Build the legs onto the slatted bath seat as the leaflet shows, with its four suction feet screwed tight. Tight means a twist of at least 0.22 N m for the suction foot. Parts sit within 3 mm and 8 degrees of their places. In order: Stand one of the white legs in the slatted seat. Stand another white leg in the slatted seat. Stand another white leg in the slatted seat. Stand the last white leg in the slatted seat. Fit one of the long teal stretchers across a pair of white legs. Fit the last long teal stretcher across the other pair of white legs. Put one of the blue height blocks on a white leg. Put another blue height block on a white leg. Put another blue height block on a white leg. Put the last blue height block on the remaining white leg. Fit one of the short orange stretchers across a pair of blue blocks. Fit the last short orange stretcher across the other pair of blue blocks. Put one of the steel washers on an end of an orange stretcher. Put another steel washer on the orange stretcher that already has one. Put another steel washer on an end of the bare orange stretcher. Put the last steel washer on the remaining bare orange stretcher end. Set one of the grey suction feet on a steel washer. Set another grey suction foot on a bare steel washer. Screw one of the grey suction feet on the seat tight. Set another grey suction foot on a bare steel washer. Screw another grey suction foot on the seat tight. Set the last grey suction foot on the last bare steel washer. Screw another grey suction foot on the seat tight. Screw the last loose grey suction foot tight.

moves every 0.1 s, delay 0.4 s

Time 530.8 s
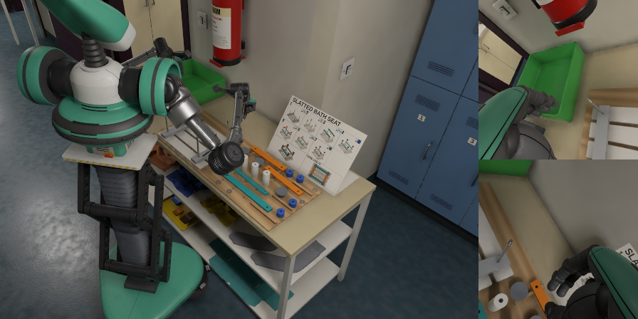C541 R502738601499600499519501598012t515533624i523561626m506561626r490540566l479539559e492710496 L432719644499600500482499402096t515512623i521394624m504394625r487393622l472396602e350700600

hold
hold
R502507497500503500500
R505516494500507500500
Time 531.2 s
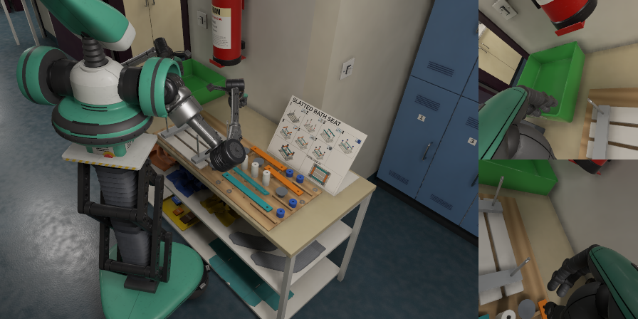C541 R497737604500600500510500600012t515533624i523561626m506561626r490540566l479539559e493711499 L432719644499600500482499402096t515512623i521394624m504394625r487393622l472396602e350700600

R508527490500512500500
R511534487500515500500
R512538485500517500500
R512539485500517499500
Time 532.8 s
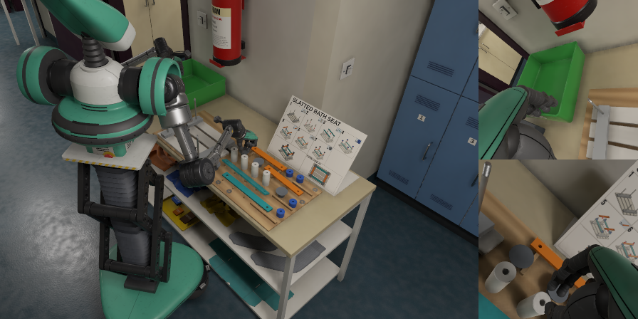C541 R510776589500600500565500576013t515533624i523561626m506561626r490540566l479539559e467723490 L432719644499600499482499402096t515512623i521394624m504394625r487393622l472396602e350700600

R501517500
R500519500
R500514500
hold
R500503500
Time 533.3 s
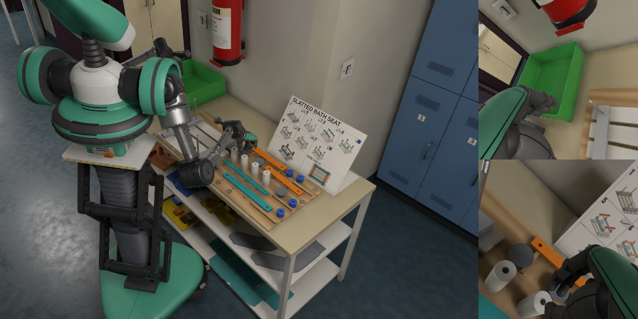C541 R510780589500600500566500575013t515533624i523561626m506561626r490540566l479539559e466724491 L432719644499600500482499402096t515512623i521394624m504394625r487393622l472396602e350700600

R503502503
R507502506
R509502508
R510503508
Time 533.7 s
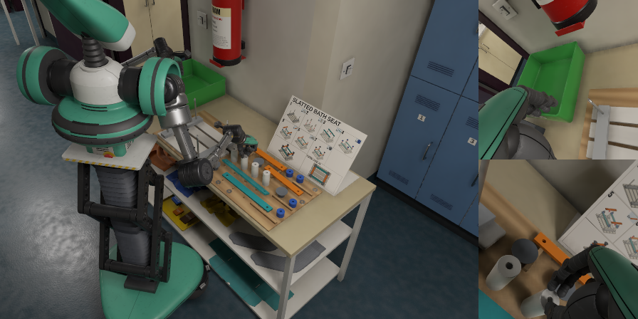C541 R511783590501600501566499575012t515533624i523561626m506560625r490540566l479539559e466724491 L432719644499600500482499402096t515512623i521394624m504394625r487393622l472396602e350700600

R507504505
R504504502t501506499
R501497500t502507499
R500489499t502508499
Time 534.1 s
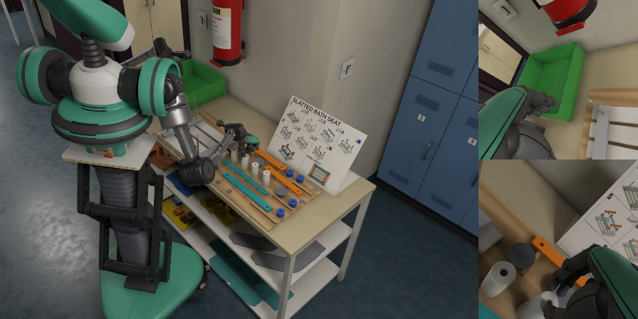C541 R513782592500600500566500575017t514529625i523561626m506561626r490540566l479539559e468725494 L431719644499600500482500402096t515512623i521394624m504394625r487393622l472396602e350700600

R499482500
R498480499t500499500
R499485499
hold
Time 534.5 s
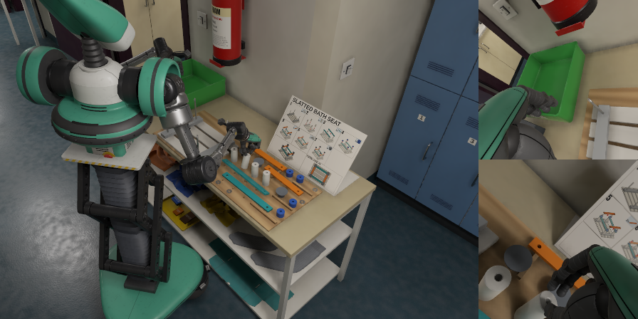C541 R514780593500600500566500575012t515534624i523561626m506561626r490540566l479539559e469724495 L432720644499600499482499402096t515512623i521394624m504394625r487393622l472396602e350700600

hold
hold
hold
hold
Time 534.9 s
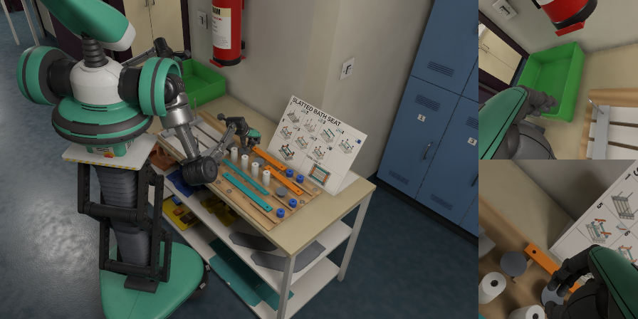C541 R514775592500600500566499575012t515534624i523561626m506561626r490540566l479539559e469724493 L432719644499600499482499402096t515512623i521394624m504394625r487393622l472396602e350700600

hold
hold
hold
Re508495497
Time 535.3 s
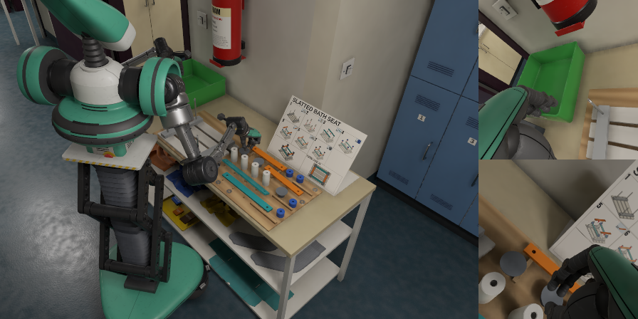C541 R514775592500600500566500575012t515533624i523561626m506561626r490540566l479539559e470724493 L432720644499600499482499402096t515512623i521394624m504394625r487393622l472396602e350700600

Re520488494
Re529482492
R501500500e531479493
R501499500e532477495
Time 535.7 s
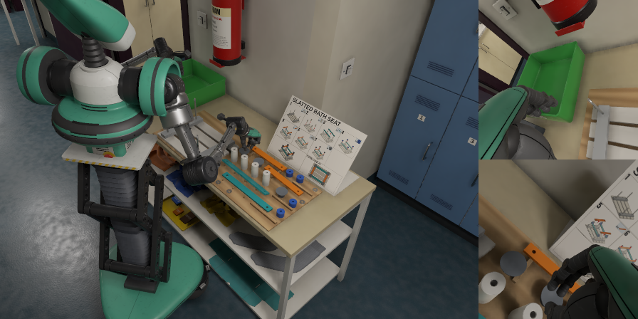C541 R514775592500600500566500575012t515533624i523561626m506561626r490540566l479539559e470724493 L432719644499600499482499402096t515512623i521394624m504394625r487393622l472396602e350700600

Re531476497
Re525480499
hold
hold
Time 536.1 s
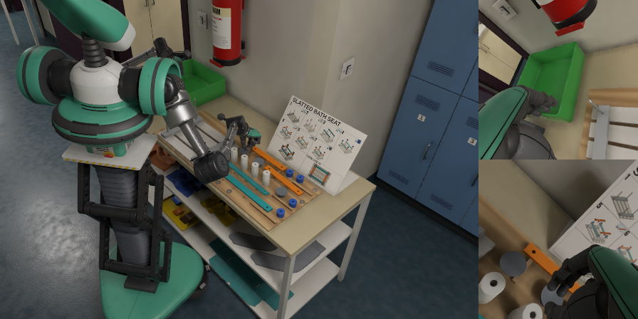C541 R514775593500600500566500576012t515533624i523561626m506561626r490540566l479539559e479718491 L432719644499600499482499402096t515512623i521394624m504394625r487393622l472396602e350700600

R500500499
hold
hold
R500491500
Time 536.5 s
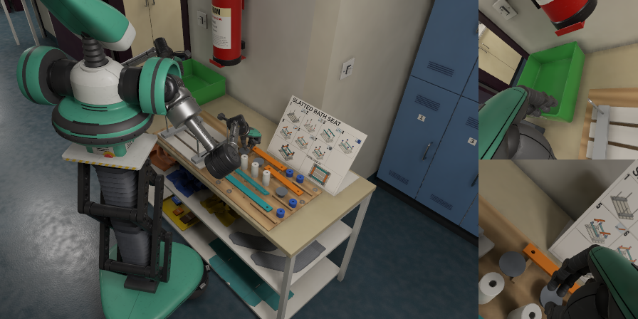C541 R514775593500600500566500576012t515533624i523561626m506561626r490540566l479539559e489710490 L432720644499600499482499402096t515512623i521394624m504394625r487393622l472396602e350700600

R500480500
R500466501
R500458501e511487496
R500452500e512485496
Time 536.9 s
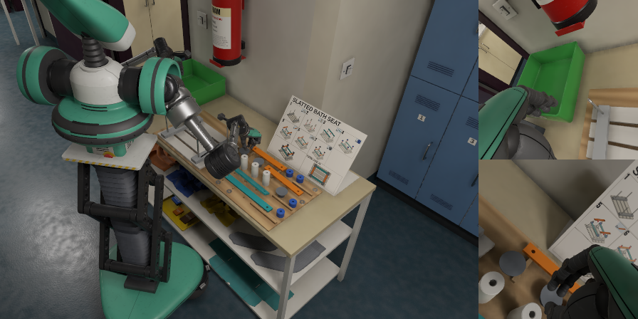C541 R514775592500600500566500576012t515533624i523561626m506561626r490540566l479539559e489710490 L432719644499600500482499402096t515512623i521394624m504394625r487393622l472396602e350700600

R500451500500500500500e511487498
R500451500e509489500
R500453501e509491502
R500461500e508492503
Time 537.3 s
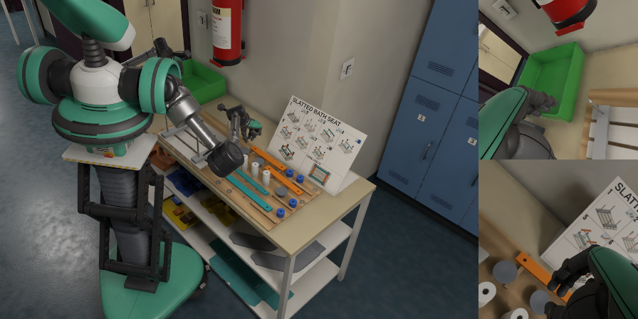C541 R514761592500600501565500576013t515533624i523561626m506561626r490540566l479539559e491707488 L432720644499600499482499402096t515512623i521394624m504394625r487393622l472396602e350700600

R500473500
R500486500
hold
R500499500
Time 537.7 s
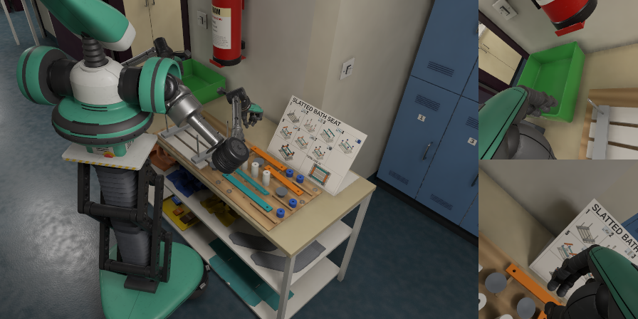C541 R514741592500600501565499576013t515533624i523561626m506561626r490540566l479539559e495702488 L432719644499600499482499402096t515512623i521394624m504394625r487393622l472396602e350700600

hold
hold
R497500501500498500500
R492502505499492501500e498505504
R485504509497484501500e496511509
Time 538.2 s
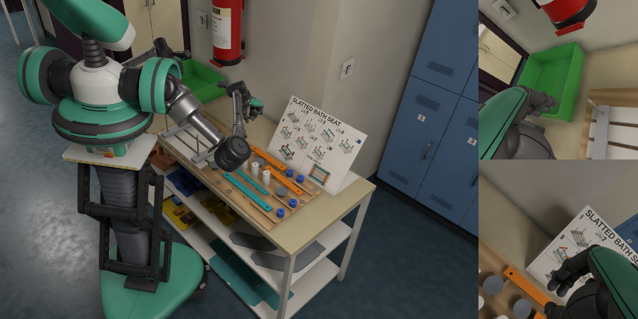C541 R514736592500600500565500576013t515533624i523561626m506561626r490540566l479539559e497701489 L432719644499600499482499402096t515512623i521394624m504394625r487393622l472396602e350700600

R479504514497477502500e494516513
R474503518499472502500e493518515
R472500520501470501500e492518516
R474498519503473500500e493515516
R480497515503479500500e494511512
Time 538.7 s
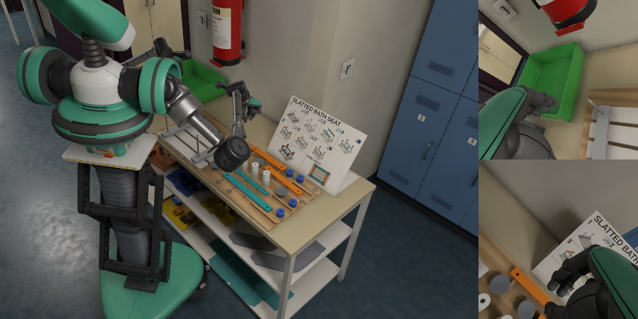C541 R511737594500600498557502582013t515533624i523561626m506561626r490540566l479539559e496703490 L432719644499600500482499402096t515512623i521394624m504394625r487393622l472396602e350700600

R489498508502487500500e496506507
R496499503
hold
hold
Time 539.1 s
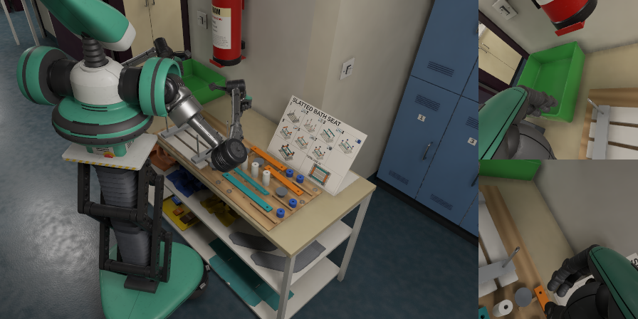C541 R499737603500600499517501599013t515533624i523561626m506561626r490540566l479539559e493710498 L432719644499600500482499402096t515512623i521394624m504394625r487393622l472396602e350700600

R502507497501504500500
R505516494501508500500
R508526490500512500500
R511533487500515500500
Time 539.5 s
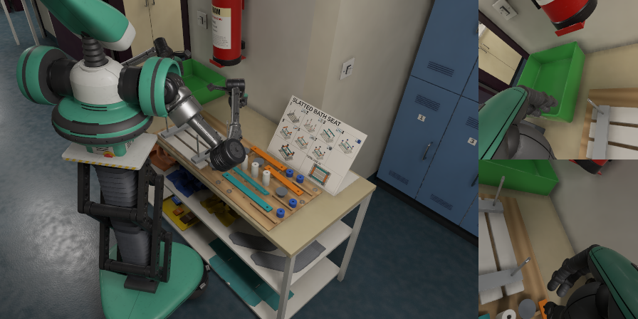C541 R497737604500600500509500600013t515533624i523561626m506561626r490540566l479539559e493711499 L432719644499600500482499402096t515512623i521394624m504394625r487393622l472396602e350700600

R512538485500517499500
R512539485500518499500
R512540485500518499500
R512540485500518500500
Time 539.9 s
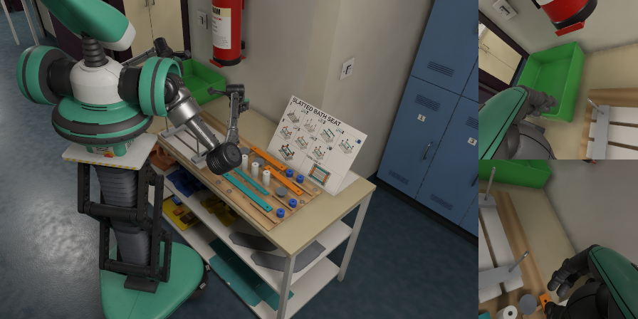C541 R499743602500600500519500598013t515533624i523561626m506561626r490540566l479539559e489713496 L432720644499600499482499402096t515512623i521394624m504394625r487393622l472396602e350700600

R512539485500517499500
R511536486500516499500
R509530488500514499500
R506522492500510500500
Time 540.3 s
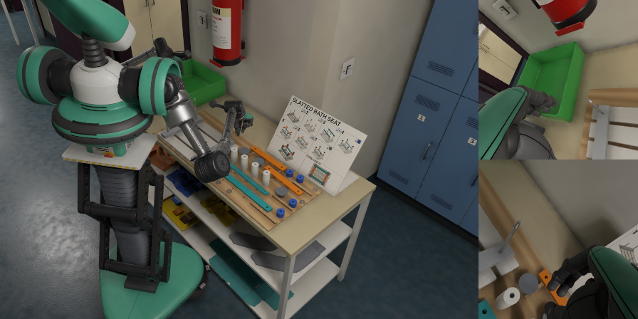C541 R504758596500600501542500591013t515533624i523561626m506561626r490540566l479539559e479718491 L432719644499600499482499402096t515512623i521394624m504394625r487393622l472396602e350700600

R503511496500506500500
hold
hold
hold
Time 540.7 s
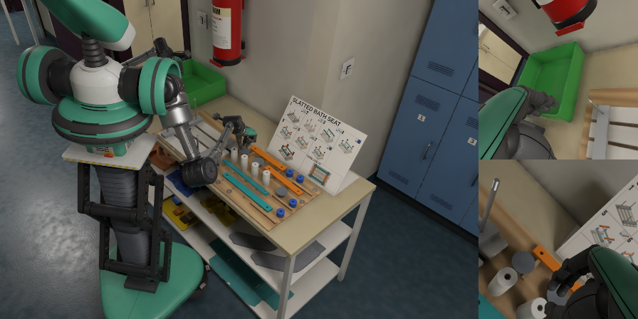C541 R510774590500600501563499577013t515533624i523561626m506561626r490540566l479539559e467723490 L432719644499600499482499402096t515512623i521394624m504394625r487393622l472396602e350700600

R500500500
R501505500
R501514500500499499500
R501519500
R500517500
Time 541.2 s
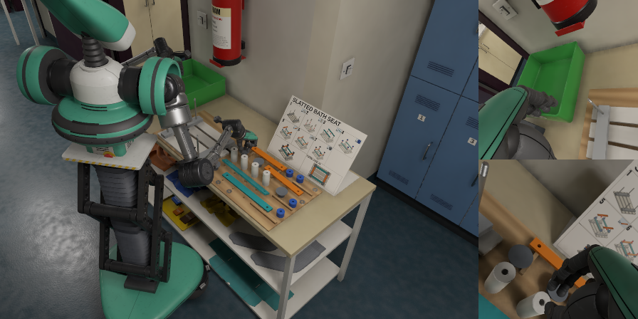C541 R510776589500600501566500575013t515533624i523561626m506561626r490540566l479539559e466723490 L432719644499600499482499402096t515512623i521394624m504394625r487393622l472396602e350700600

R500511500
hold
R501503500499500500500
R505503504
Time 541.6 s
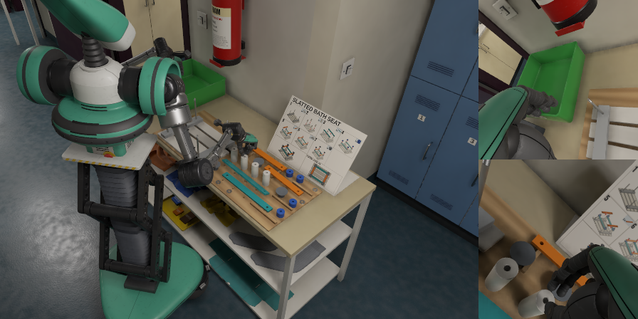C541 R510781589501600500565499576013t515533624i523561626m506561626r490540566l479539559e466724491 L432719644499600500482499402096t515512623i521394624m504394625r487393622l472396602e350700600

R509503507t500501500
R510503509
R509504506
Rt501505499
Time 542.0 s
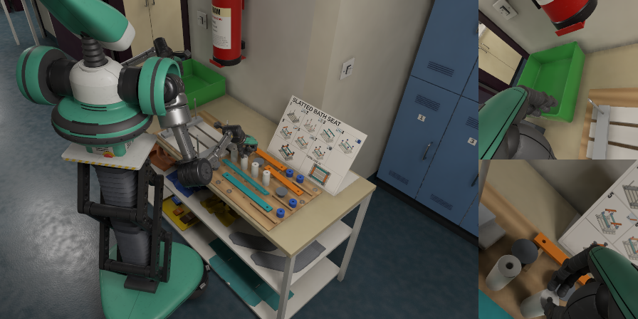C541 R511783590501600501565499576013t515532624i523561626m506560625r490540566l479539559e465724492 L431719644499600500482499402096t515512623i521394624m504394625r487393622l472396602e350700600

R503502501500500500500t501507499
R500494500t502508499
R500485499t502508499
R499479499t501502500
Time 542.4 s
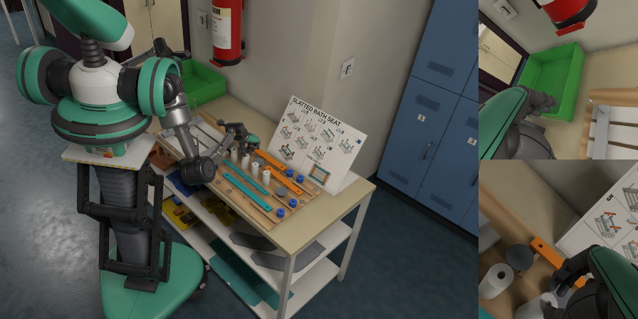C541 R514782593501600500565499576017t514528625i523561626m506561626r490540566l479539559e468725495 L431719644499600500482500402096t515512623i521394624m504394625r487393622l472396602e350700600

R499482499t500498500
R499490499
hold
Rt500499500
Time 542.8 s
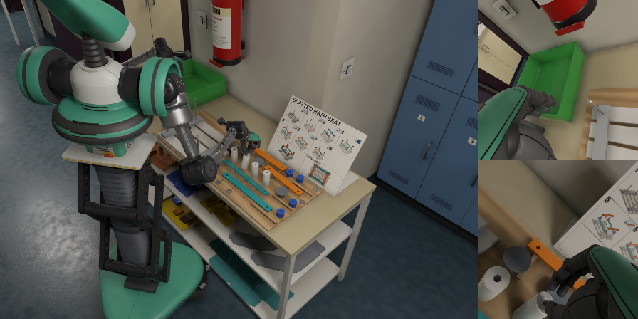C541 R514779593501600500565500576010t515535624i523561626m506561626r490540566l479539559e469724494 L432720644499600499482499402096t515512623i521394624m504394625r487393622l472396602e350700600

hold
hold
hold
Re510495497
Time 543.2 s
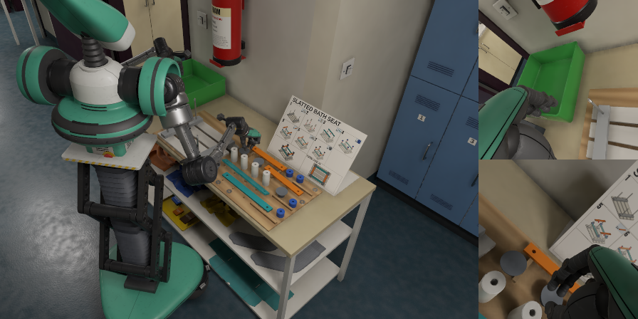C541 R514775592501600500565499576012t515534624i523561626m506561626r490540566l479539559e469724493 L432719644499600500482499402096t515512623i521394624m504394625r487393622l472396602e350700600

Re522488494
R501500500e530482492
Re532479494
R501499500e532477496
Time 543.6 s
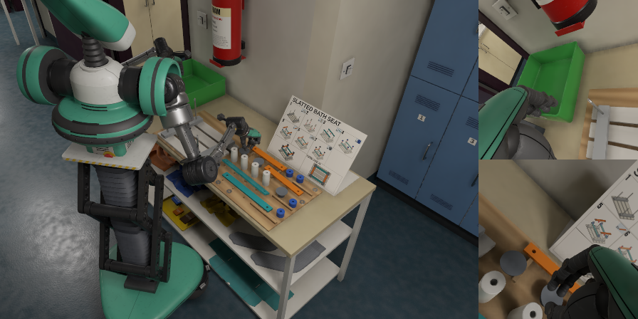C541 R514775592501600500565499576012t515533624i523561626m506561626r490540566l479539559e471723493 L432719644499600499482499402096t515512623i521394624m504394625r487393622l472396602e350700600

Re531476498
Re524480499
R500500499
hold
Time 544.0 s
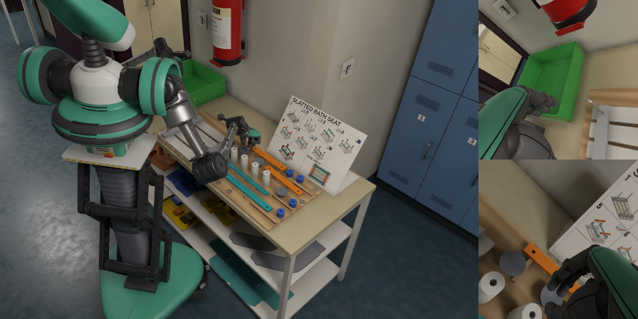C541 R514775592501600500565500576012t515533624i523561626m506561626r490540566l479539559e483715490 L432719644499600499482499402096t515512623i521394624m504394625r487393622l472396602e350700600

hold
hold
R500491500
R500480500
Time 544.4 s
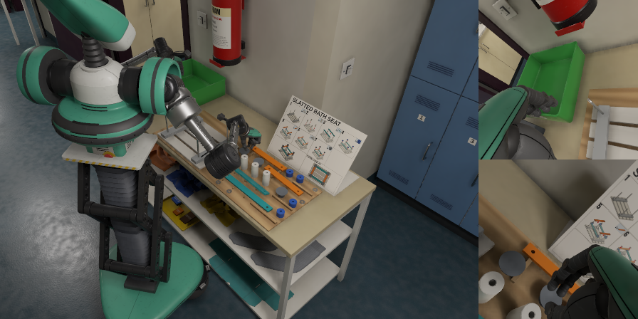C541 R514775592501600500565500576012t515533624i523561626m506561626r490540566l479539559e489710490 L432719644499600500482499402096t515512623i521394624m504394625r487393622l472396602e350700600

R500466501
R500458501e511486496
R500452500e512485497
R500451500e511486498
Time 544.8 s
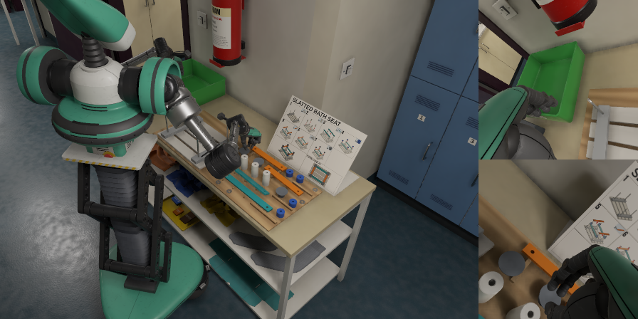C541 R514771592501600500565500576012t515533624i523561626m506561626r490540566l479539559e490709489 L432720644499600499482499402096t515512623i521394624m504394625r487393622l472396602e350700600

R500451500e510489500
R500453501e510491502
R499462500e508493503
R500473500
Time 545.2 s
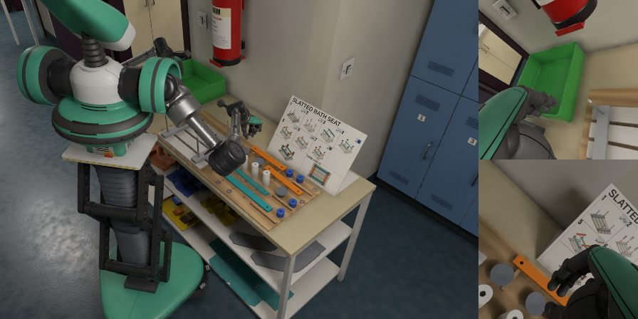C541 R514755592501600500565499576013t515533624i523561626m506561626r490540566l479539559e493705488 L432719644499600499482499402096t515512623i521394624m504394625r487393622l472396602e350699600

R500485500
hold
hold
hold
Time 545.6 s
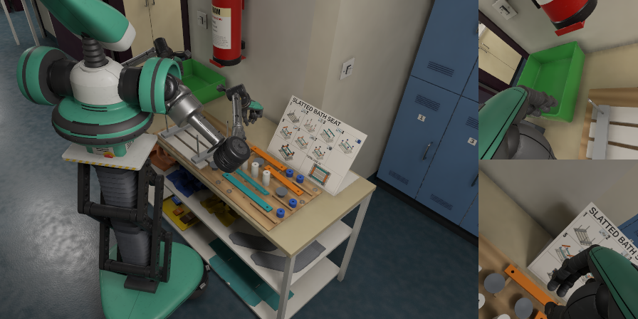C541 R514738592501600500565499576013t515533624i523561626m506561626r490540566l479539559e496701488 L432720644499600499482499402096t515512623i521394624m504394625r487393622l472396602e350700600

R499500501500499500500
R495501503499495500500e499503502
R489503507498488501500e497508506
R482504511498481502500e494514510
R476503516498475502500e493517514
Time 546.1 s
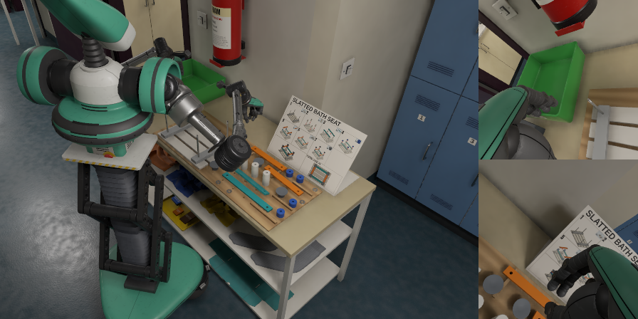C541 R514736592501600500565500576013t515533624i523561626m506561626r490540566l479539559e497700489 L432719644499600499482499402096t515512623i521394624m504394625r487393622l472396602e350700600

R473501519500471502500e492518517
R473499520502471501500e492517517
R477498517503476500500e493514514
R484497512503483500500e495509510
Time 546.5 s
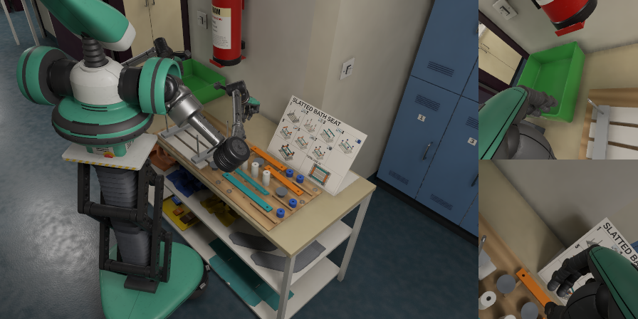C541 R508737595500600497549503587013t515533624i523561626m506561626r490540566l479539559e496703491 L432720644499600500482499402096t515512623i521394624m504394625r487393622l472396602e350700600

R492498506e498504505
Re499502501
R500500500
hold
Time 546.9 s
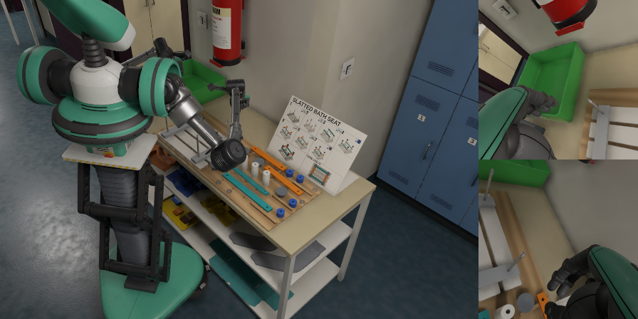C541 R498737604500600499512501599013t515533624i523561626m506561626r490540566l479539559e493710499 L432719644499600500482499402096t515512623i521394624m504394625r487393622l472396602e350700600

hold
R502505498500502500500
R504513495500505500500
R507523491500510500500
R510531487500514500500
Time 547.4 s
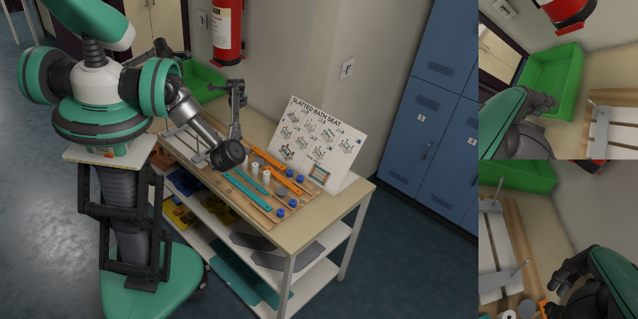C541 R497737604500600500510500600013t515533624i523561626m506561626r490540566l479539559e493711499 L432720644499600499482499402096t515512623i521394624m504394625r487393622l472396602e350700600

R512537485500517499500
R512539485500518499500
R512540485500518499500
R512540485500517500500
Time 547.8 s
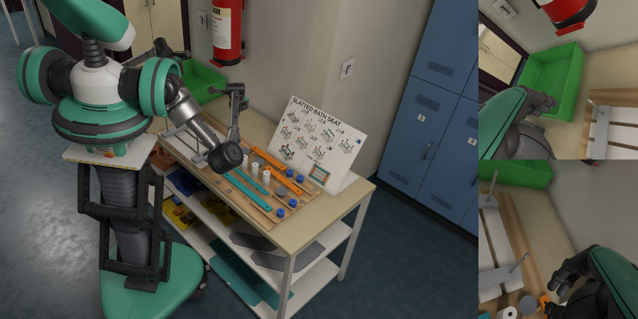C541 R500743602499600500519500598013t515533624i523561626m506561626r490540566l479539559e488714495 L432719644499600499482499402096t515512623i521394624m504394625r487393622l472396602e350700600

R512539485500517499500
R511538486500517499500
R509532488500515499500
R507524491500511500500
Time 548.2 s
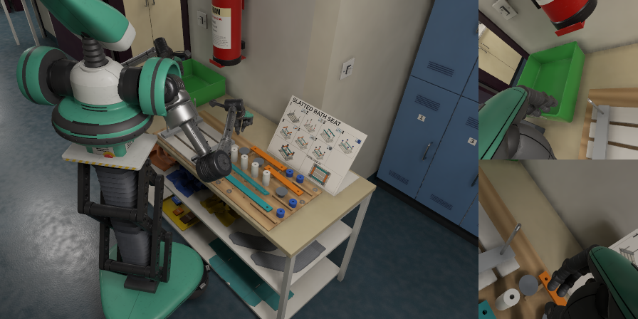C541 R504757596500600500541500591013t515533624i523561626m506561626r490540566l479539559e480717491 L432719644499600499482499402096t515512623i521394624m504394625r487393622l472396602e350700600

R505514495500507500500
R502506498
hold
hold
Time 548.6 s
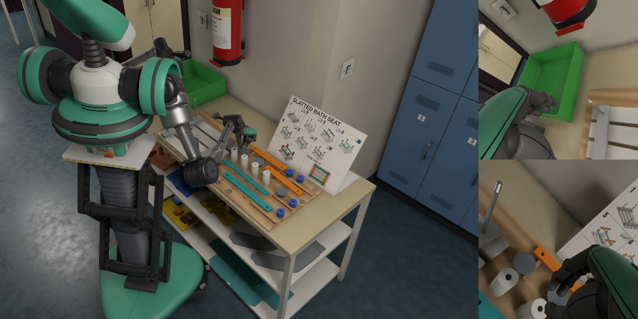C541 R509772591500600500561500580013t515533624i523561626m506561626r490540566l479539559e470722490 L432719644499600499482499402096t515512623i521394624m504394625r487393622l472396602e350700600

R500508500
R500517500500500499500
R500519500
R500514500
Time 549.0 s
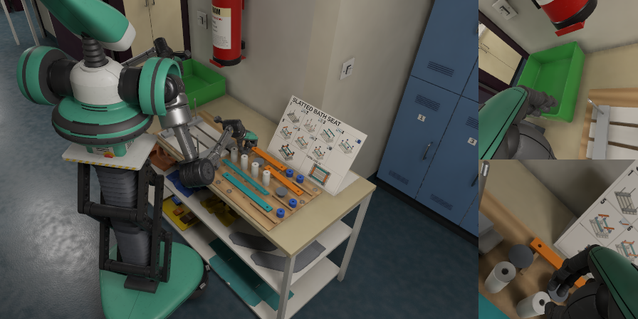C541 R510776589500600500565500576013t515533624i523561626m506561626r490540566l479539559e467723490 L432719644499600499482499402096t515512623i521394624m504394625r487393622l472396602e350700600

R500508499
R501503500
R503502502
R507502506
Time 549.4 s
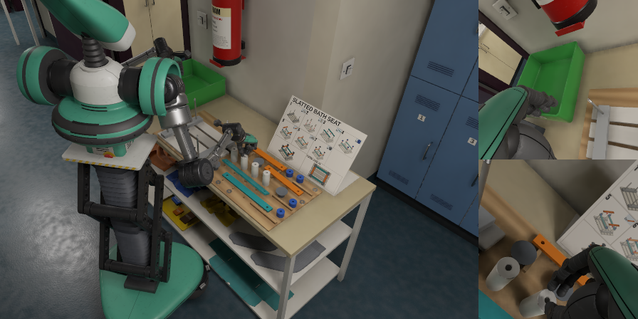C541 R510782589501600500565499576013t515533624i523561626m506561626r490540566l479539559e466724491 L432719644499600499482499402096t515512623i521394624m504394625r487393622l472396602e350700600

R510502508
R510503508
R507504505
R504504502t501505500
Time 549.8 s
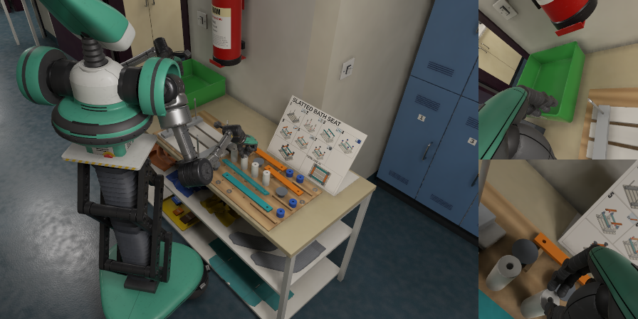C541 R511783590501600501565499576013t515532624i523561626m506560625r490540566l479539559e467724493 L431719644499600500482499402096t515512623i521394624m504394625r487393622l472396602e350700600

R501498500t501506499
R500489499t502507499
R499482499t501505499
R499479499t501500500
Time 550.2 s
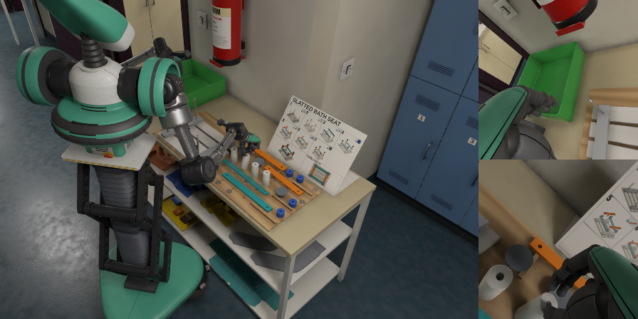C541 R514782593501600500565499576017t514529625i523561626m506561626r490540566l479539559e469725495 L431719644499600500482500402096t515512623i521394624m504394625r487393622l472396602e350700600

R499486499t500498500
hold
R500499500
hold
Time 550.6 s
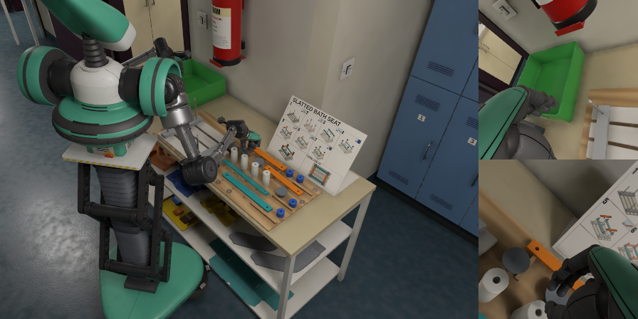C541 R514777593501600500565499576011t515535624i523561626m506561626r490540566l479539559e469724494 L432720644499600499482499402096t515512623i521394624m504394625r487393622l472396602e350700600

hold
hold
hold
Re513492495
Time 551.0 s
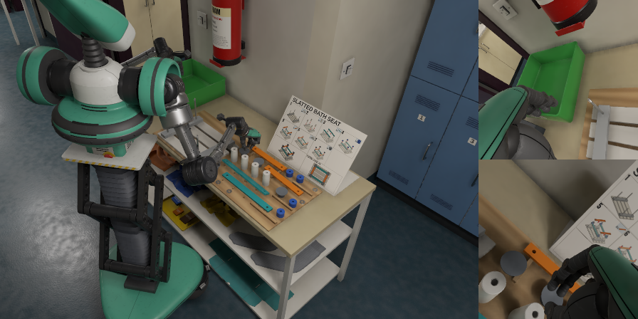C541 R514775592501600500565499576013t515533624i523561626m506561626r490540566l479539559e469724493 L432719644499600500482499402096t515512623i521394624m504394625r487393622l472396602e350700600

Re526484492
R501500499e532479492
Re532478494
Re531477496
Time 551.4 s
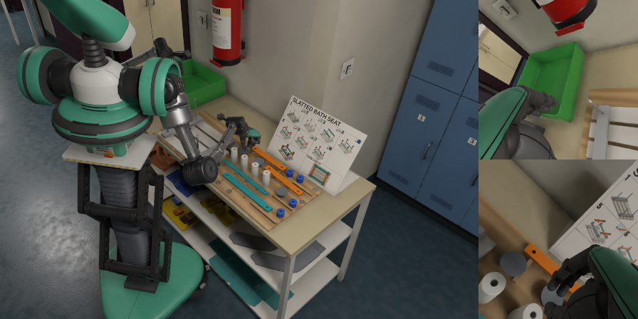C541 R514775593501600500565499576013t515533624i523561626m506561626r490540566l479539559e469724493 L432719644499600499482499402096t515512623i521394624m504394625r487393622l472396602e350700600

R500499500e530477499
Re520483500
hold
hold
